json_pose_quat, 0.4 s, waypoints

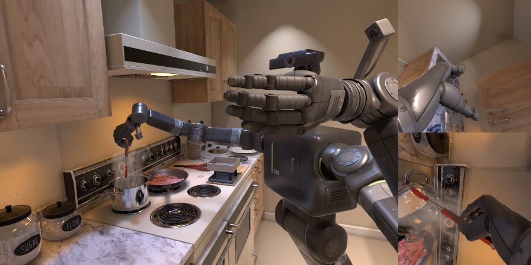R 580 -541 328, -16 -69 -70, 99 -10 -12, 5, tips 15 33 123, 21 54 125, 3 52 123, -12 51 120, -27 50 108. L 395 371 578, 83 -53 17, -55 -83 11, 96, tips 15 12 123, 21 -106 124, 4 -106 125, -13 -107 122, -28 -104 102. Base. Camera 550 687 567, -26 -95 -16, -96 27 -4
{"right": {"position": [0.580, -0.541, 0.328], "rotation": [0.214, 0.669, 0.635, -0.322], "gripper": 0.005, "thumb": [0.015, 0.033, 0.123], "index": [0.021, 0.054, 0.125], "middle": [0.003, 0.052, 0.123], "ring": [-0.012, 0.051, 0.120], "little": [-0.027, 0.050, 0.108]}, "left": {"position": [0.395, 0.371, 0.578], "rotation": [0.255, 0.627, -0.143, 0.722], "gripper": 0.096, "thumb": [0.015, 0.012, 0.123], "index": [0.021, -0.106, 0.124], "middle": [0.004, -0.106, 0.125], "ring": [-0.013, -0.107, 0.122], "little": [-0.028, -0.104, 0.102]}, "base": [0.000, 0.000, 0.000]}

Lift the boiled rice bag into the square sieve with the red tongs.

{"right": {"gripper": 0.000, "thumb": [0.014, 0.076, 0.098], "index": [0.019, 0.027, 0.110], "middle": [0.006, 0.037, 0.113], "ring": [-0.011, 0.044, 0.116]}, "left": {"rotation": [0.256, 0.627, -0.143, 0.722]}}
